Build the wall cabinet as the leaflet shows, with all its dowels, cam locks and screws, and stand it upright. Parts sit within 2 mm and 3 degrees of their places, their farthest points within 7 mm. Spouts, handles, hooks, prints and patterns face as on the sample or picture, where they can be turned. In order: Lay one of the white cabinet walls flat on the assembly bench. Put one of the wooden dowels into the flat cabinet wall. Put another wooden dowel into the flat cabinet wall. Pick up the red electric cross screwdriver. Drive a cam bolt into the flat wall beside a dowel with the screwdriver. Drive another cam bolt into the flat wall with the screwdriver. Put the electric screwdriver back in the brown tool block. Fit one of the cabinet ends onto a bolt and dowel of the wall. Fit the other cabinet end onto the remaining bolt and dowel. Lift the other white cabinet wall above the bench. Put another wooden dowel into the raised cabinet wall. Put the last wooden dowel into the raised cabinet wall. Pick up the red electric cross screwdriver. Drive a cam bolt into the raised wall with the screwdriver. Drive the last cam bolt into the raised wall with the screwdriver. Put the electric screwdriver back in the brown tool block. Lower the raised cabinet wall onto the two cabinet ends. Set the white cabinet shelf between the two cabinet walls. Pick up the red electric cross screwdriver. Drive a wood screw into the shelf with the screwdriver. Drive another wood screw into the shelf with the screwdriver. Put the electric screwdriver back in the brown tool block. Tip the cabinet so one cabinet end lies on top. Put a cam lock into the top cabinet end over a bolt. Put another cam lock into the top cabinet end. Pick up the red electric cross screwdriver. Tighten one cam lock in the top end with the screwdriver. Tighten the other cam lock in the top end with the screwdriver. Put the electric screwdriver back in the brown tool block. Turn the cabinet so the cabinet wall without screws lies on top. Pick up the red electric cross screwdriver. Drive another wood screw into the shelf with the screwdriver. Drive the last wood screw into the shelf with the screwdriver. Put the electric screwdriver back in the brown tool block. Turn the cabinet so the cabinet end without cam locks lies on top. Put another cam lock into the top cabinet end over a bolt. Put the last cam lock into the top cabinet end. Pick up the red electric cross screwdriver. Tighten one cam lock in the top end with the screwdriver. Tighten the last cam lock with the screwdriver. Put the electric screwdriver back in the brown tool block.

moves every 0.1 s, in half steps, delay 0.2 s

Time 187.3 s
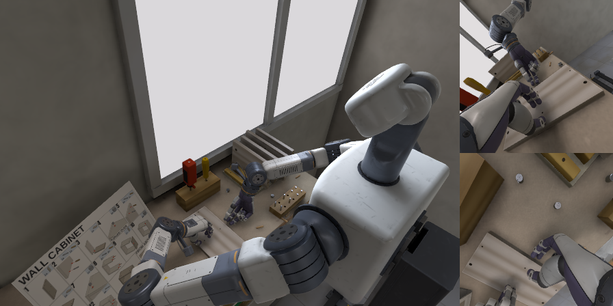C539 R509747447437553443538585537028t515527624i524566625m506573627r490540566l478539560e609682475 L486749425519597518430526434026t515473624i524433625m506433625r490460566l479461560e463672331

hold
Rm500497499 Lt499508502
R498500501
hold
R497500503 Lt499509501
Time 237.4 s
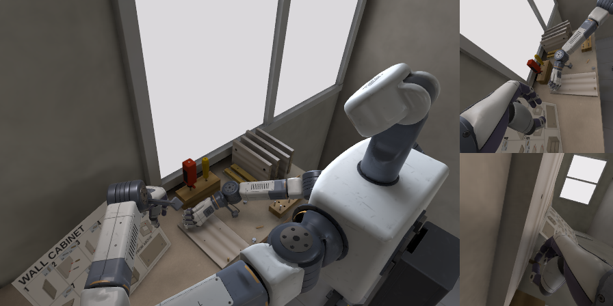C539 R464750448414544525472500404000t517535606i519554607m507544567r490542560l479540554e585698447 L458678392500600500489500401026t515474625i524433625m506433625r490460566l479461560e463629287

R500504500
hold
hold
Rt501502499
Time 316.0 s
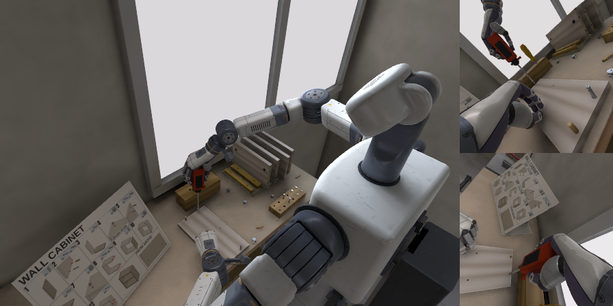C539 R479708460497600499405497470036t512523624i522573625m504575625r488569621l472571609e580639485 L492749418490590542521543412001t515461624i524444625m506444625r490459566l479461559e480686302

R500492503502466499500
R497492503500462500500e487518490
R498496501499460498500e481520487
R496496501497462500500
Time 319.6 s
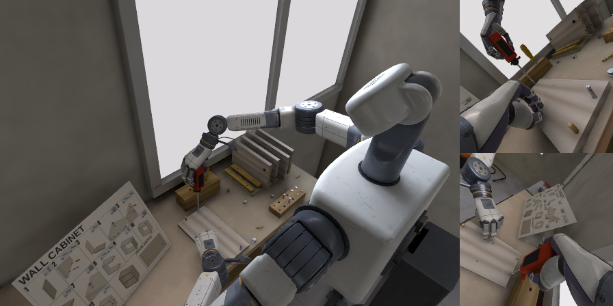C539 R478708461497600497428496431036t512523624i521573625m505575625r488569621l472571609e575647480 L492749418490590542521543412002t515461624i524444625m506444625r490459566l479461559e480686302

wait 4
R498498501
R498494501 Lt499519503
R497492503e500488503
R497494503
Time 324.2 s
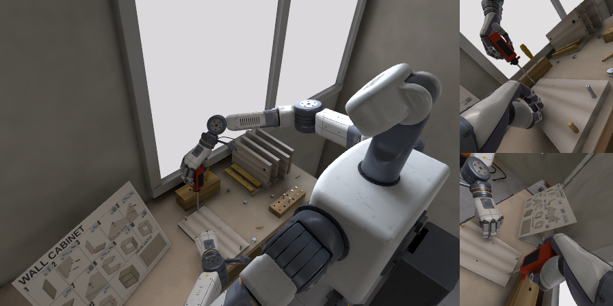C539 R478708461498600498428497431036t512523624i521573625m504575625r488569621l472571609e574646480 L492749418490590542521543412001t515460624i524444625m506444625r490459566l479461559e480686302

R498502501 Lt499519503
hold
hold
hold
hold
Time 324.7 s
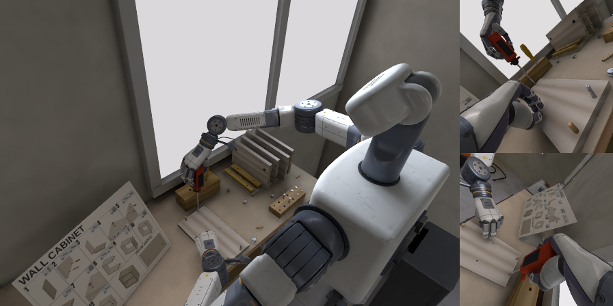C539 R478708461498600498428497431036t512523624i521573625m504575625r488569621l472571609e574646480 L492750418490590542521543412001t515461623i524444625m506444625r490459566l479461559e480686302

R497498503
R496494501
R497494500
Lt499518504
hold
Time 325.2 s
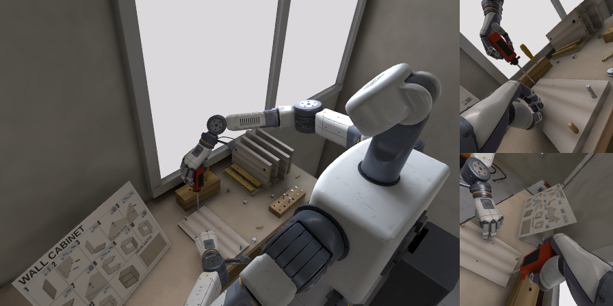C539 R478707460498600498428497431036t512523624i521573625m504575625r488569621l472571609e574646480 L492750418490590542521543412002t515461623i524444625m506444625r490459566l479461559e480686302

hold
Lt499518503
Lt499518503
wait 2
R499500498
hold
R497502500
hold
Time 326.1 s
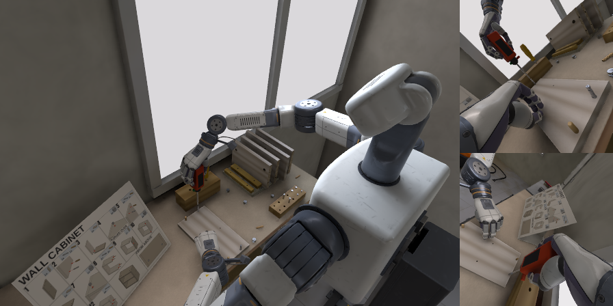C539 R478707460498600498428497431036t512523624i521573625m504575625r488569621l472571609e574646480 L492749418490590542521543412001t515461624i524444625m506444625r490459566l479461559e480686302

Lt499519503
R498502501
hold
hold
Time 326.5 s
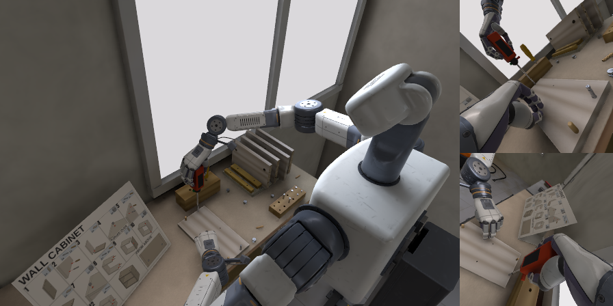C539 R478708460498600498428497431036t512523624i521573625m504575625r488569621l472571609e574646480 L492749418490590542521543412001t515461624i524444625m506444625r490459566l479461559e480686302

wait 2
R498502501
hold
Lt499518504
hold
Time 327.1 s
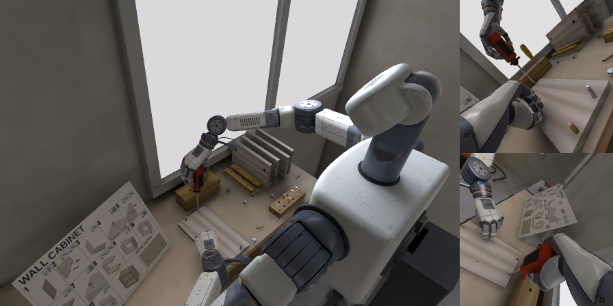C539 R478708460498600498428497431036t512523624i521573625m504575625r488569621l472571609e574647480 L492749418490590542521543412002t515461624i524444625m506444625r490459566l479461559e480686302

hold
R496498501 Lt499518503
R497494503
R495494504
R497494505
R497498505
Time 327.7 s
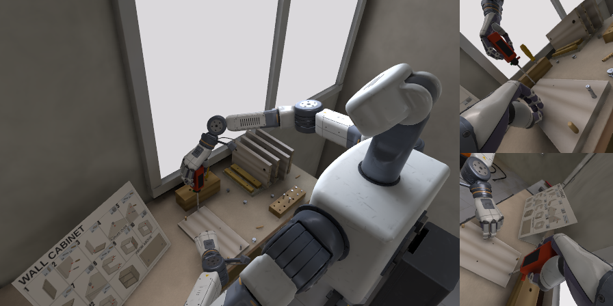C539 R478708460498600498428497431036t512523624i521573625m504575625r488569621l472571609e574646480 L492749418490590542521543412001t515460624i524444625m506444625r490459566l479461559e480686302

R498500504
hold
hold
Lt498519503
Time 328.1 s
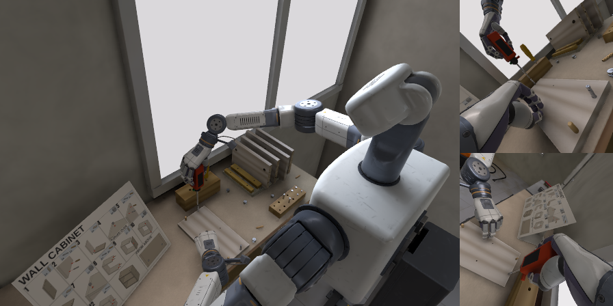C539 R478707461498600498428497431036t512523624i521573625m504575625r488569621l472571609e574646480 L492749418490590542521543412001t515460624i524444625m506444625r490459566l479461559e480686302

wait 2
R498500501
hold
R498502501
hold
R498502501
hold
Lt499518504
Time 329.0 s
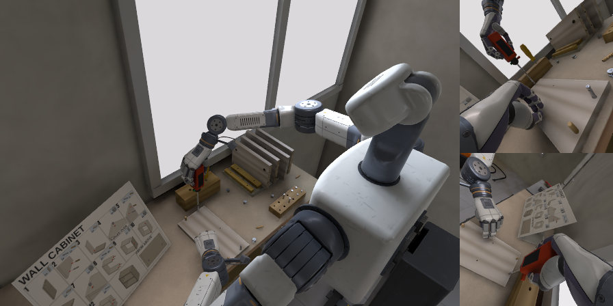C539 R478708461498600498428497431036t512523624i521573625m504575625r488569621l472571609e574647480 L492749418490590542521543412002t515461624i524444625m506444625r490459566l479461559e480686302

R498502501
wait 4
Lt499519503
hold
hold
R497498503
R496494501t503533489r500501501
R497494500
R499496496 Lt499520503
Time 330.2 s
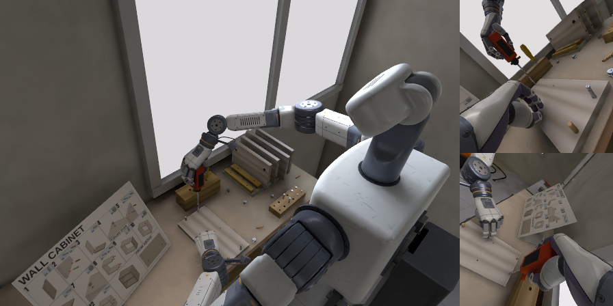C539 R478708461498600498428497431036t512523624i521573625m504575625r488569622l472571609e574647480 L492749418490590542521543412001t515460624i524444625m506444625r490459566l479461559e480686302

hold
hold
R497500503
hold
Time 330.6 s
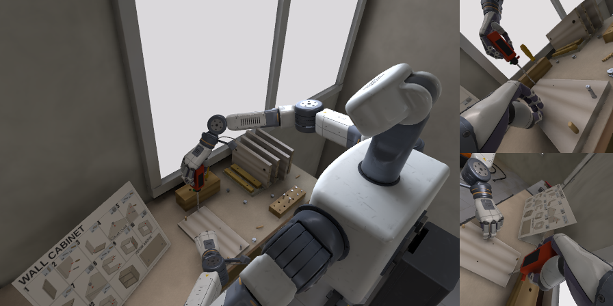C539 R478707460498600498428497431036t512523624i521573625m504575625r488570622l472571609e575646480 L492749418490590542521543412001t515461624i524444625m506444625r490459566l479461559e480686302

hold
hold
R500500500 Lt498520503
R500502497
hold
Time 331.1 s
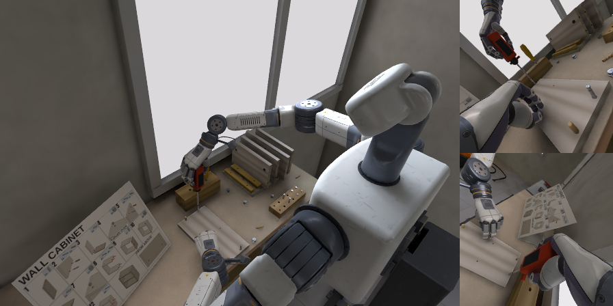C539 R478707460498600498428497431036t512523624i521573625m504575625r488570622l472571609e574646480 L492749418490590542521543412002t515461624i524444625m506444625r490459566l479461559e480686302

R500502500
hold
R498502501
hold
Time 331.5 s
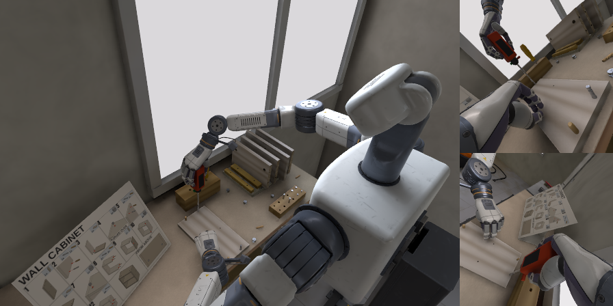C539 R479708460498600498428497431036t512523624i521573625m504575625r488570622l472571609e575647480 L492749418490590542521543412002t515461624i524444625m506444625r490459566l479461559e480686302

hold
Rm501487496r500499499
hold
R497502500
hold
R498502501
hold
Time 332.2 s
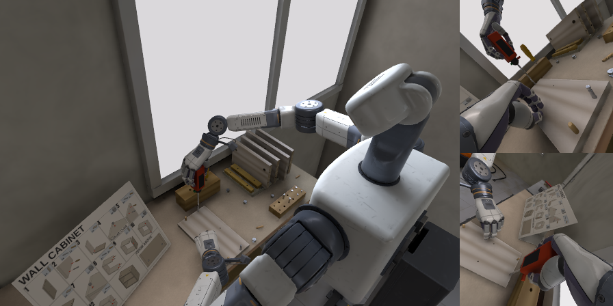C539 R479708460498600498428497431036t512523624i521573625m505575625r488569622l472571609e575647480 L492749418490590542521543412002t515461624i524444625m506444625r490459566l479461559e480686302

Lt499520503
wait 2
R497498503
R497494503
R497494503
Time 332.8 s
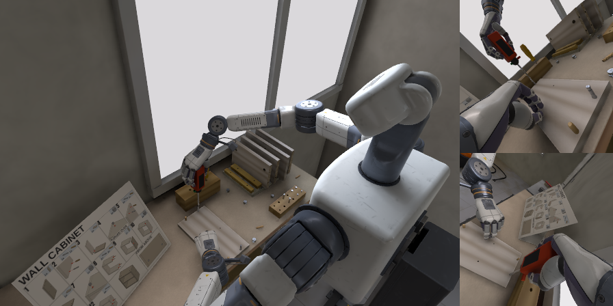C539 R479708460498600498428497431036t512523624i521573625m505575625r488569621l472571609e575647480 L492749418490590542521543412002t515461624i524444625m506444625r490459566l479461559e480686302

R498496504
R498498504
Lt499519503
hold
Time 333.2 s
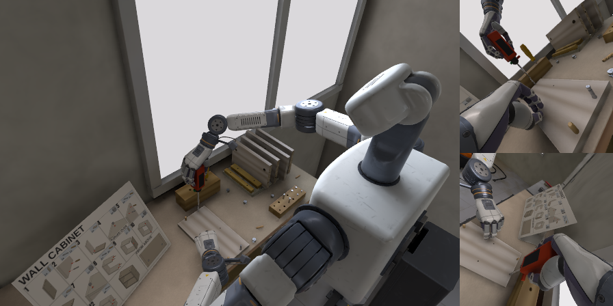C539 R479707460498600498428497431036t512523624i521573625m505575625r488569621l472571609e575647481 L492749418490590542521543412002t515461624i524444625m506444625r490459566l479461559e480686302

Rt505533488
Lt499519504
hold
R498500501
hold
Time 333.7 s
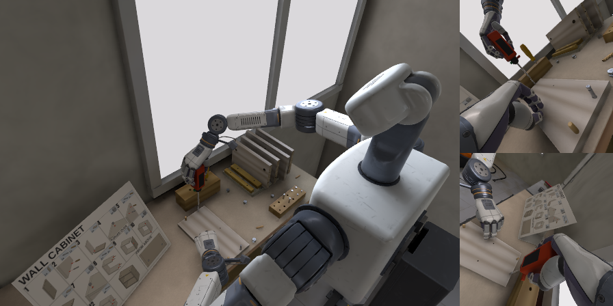C539 R479707460498600498428497431036t512523624i522573625m505575625r488569621l472571609e575647481 L492749418490590542521543412002t515461624i524444625m506444625r490459566l479461559e480686302

hold
R498502501
hold
hold
Lt499519503
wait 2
R497498503
R495500504
R495500504
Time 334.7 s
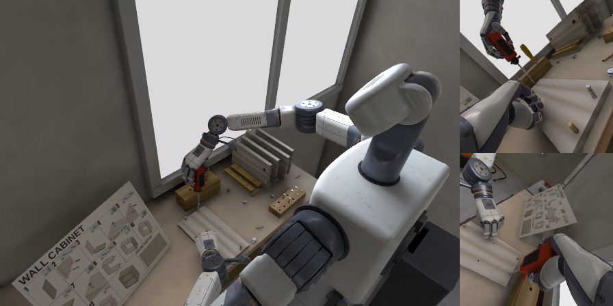C539 R479708460498600498428497431036t512523624i522573625m505575625r488569621l472571609e575647481 L492749418490590542521543412002t515461624i524444625m506444625r490459566l479461559e480686302

hold
hold
R498502501
hold
hold
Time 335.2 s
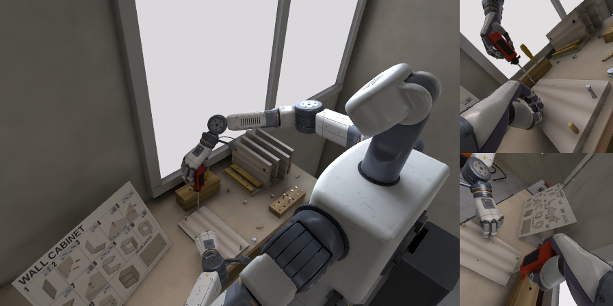C539 R479708461498600498428497431036t512523624i522573625m505575625r488569621l472571609e575647480 L492749418490590542521543412002t515461624i524444625m506444625r490459566l479461559e480686302

R497502500 Lt499518504
hold
hold
hold
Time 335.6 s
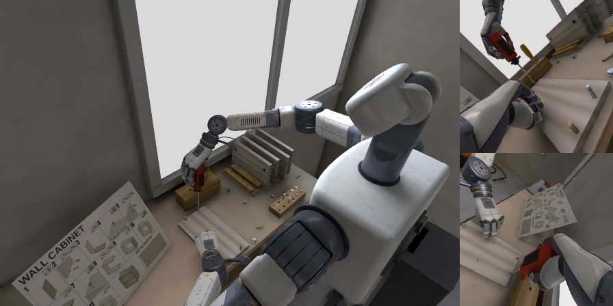C539 R479708461498600498428497431036t512523624i522573625m505575625r488569621l472571609e575647480 L492749418490590542521543412002t515461624i524444625m506444625r490459566l479461559e480686302

hold
R497498503
R497496503e500488503
R494494499e496490501
R492496499
Lt498519503
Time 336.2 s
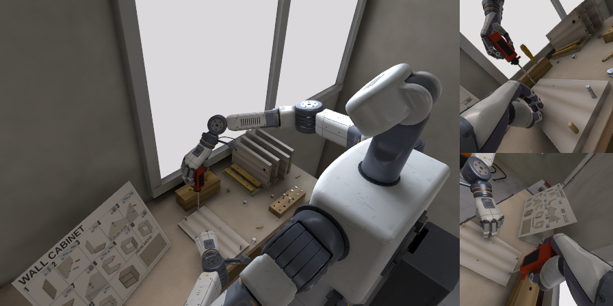C539 R479708461498600498428497431036t512523624i522573625m505575625r488569621l472571609e574646480 L492749418490590542521543412001t515460624i524444625m506444625r490459566l479461559e480686302

hold
hold
R497502503
Lt498520503
R496502501
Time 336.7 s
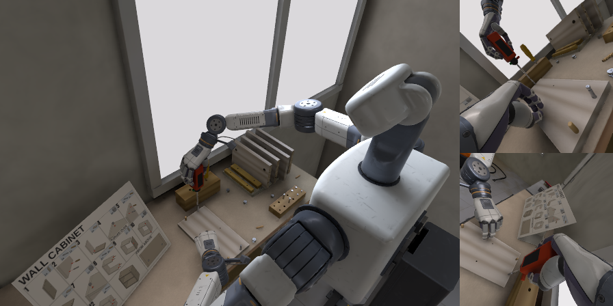C539 R478707460498600498428497431036t512523624i522573625m505575625r488569621l472571609e574646480 L492749418490590542521543412001t515460624i524444625m506444625r490459566l479461559e480686302

hold
hold
R498502501
hold
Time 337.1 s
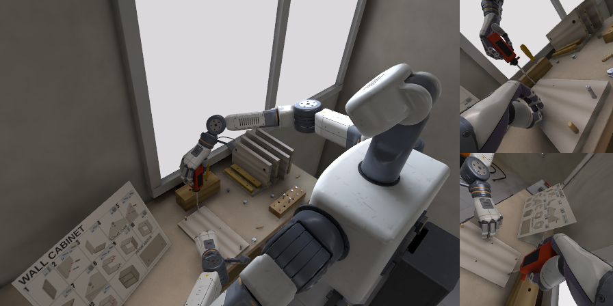C539 R478708460498600498428497431036t512523624i522573625m505575625r488569621l472571609e573646480 L492749418490590542521543412001t515461624i524444625m506444625r490459566l479461559e480686302

R498502501 Lt498520502
hold
hold
R498502501
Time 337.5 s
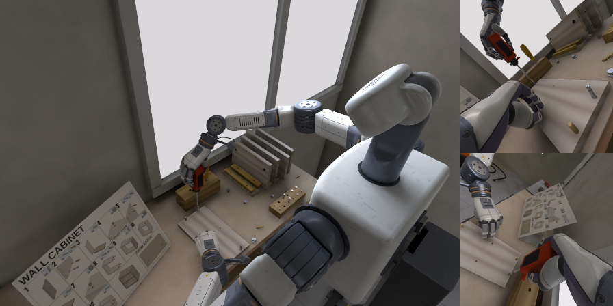C539 R478708460498600498428497431036t512523624i522573625m505575625r488569621l472571609e574646480 L492749418490590542521543412002t515461623i524444625m506444625r490459566l479461559e480686302

hold
Lt499519504
hold
Lt499518504
hold
Lt499518504
hold
R497496503
R497494503 Lt499518504
R498494504
R498498504
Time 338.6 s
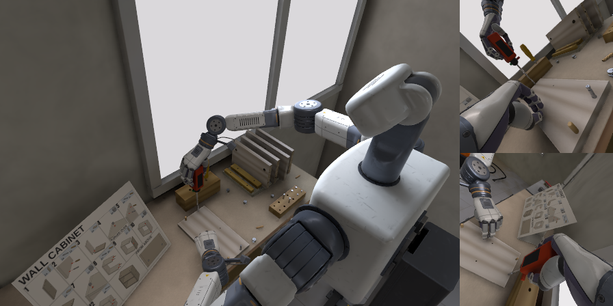C539 R478708460498600498428497431036t512523624i522573625m505575625r488569621l472571609e574646480 L492750418490590542521543412002t515461623i524444625m506444625r490459566l479461559e480686302

Lt499518504
hold
R498500501
Lt499518503
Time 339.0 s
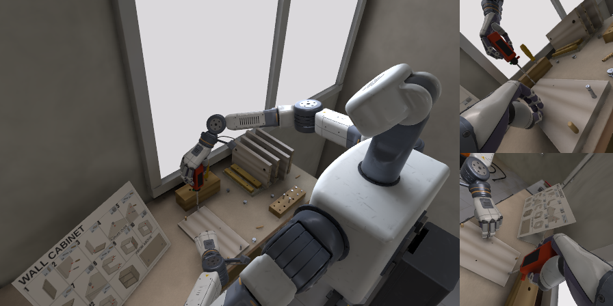C539 R478707461498600498428497431036t512523624i522573625m505575625r488569621l472571609e574646480 L492749418490590542521543412001t515460624i524444625m506444625r490459566l479461559e480686302

hold
Lt499519503
hold
Lt499519503
R496500501
R496502501
hold
Lt499520503
R497500503
